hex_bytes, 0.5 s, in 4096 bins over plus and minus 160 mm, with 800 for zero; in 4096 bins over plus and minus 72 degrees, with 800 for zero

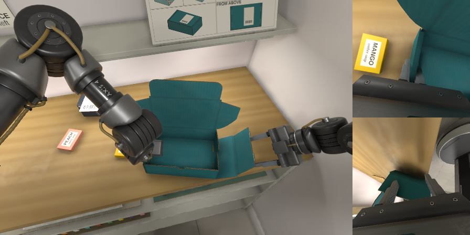R 241 540 278, -66 73 17, 24 42 -88, 70. L -102 587 323, 4 89 45, 100 0 -9, 9. Base. Camera 1471, -1 79 62, 100 2 0

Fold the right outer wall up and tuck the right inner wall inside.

7DA7948558B48034CB5CD800800800800800800F24800800800
